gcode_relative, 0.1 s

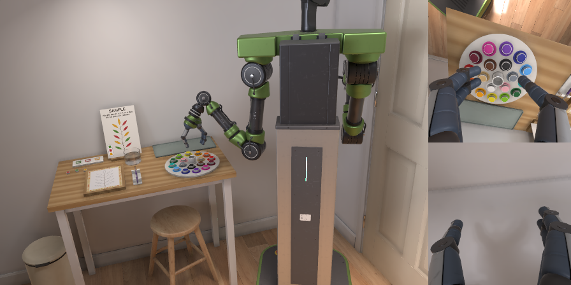R 618 -221 1156, 99 0 -13, 13 0 99, 126, tips 0 -75 146, 12 74 147, -12 74 147. L 101 550 955, 0 0 -100, -58 81 0, 64, tips 0 41 146, 12 -40 146, -12 -40 147. Base. Camera -1658 30 1746, 89 21 -40, 20 -98 -7

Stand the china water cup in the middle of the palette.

M2
